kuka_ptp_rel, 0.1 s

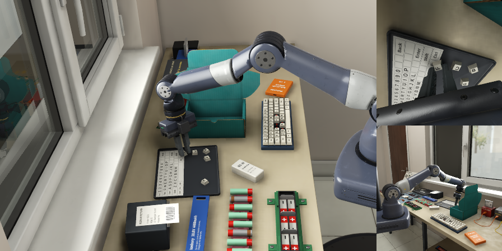R joints -13 73 35 8 81 37, 652 164 26, -19 10 -98, -44 -90 0, 15. Torso joints 452. Base. Camera -133 1373 1057, 45 -71 -54, -87 -48 -9

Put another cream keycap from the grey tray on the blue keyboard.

PTP_REL {A1 0.59, A2 -2.81, A3 3.56, A4 -0.03, A5 -0.64, A6 -0.16}
GRIP(12.0)
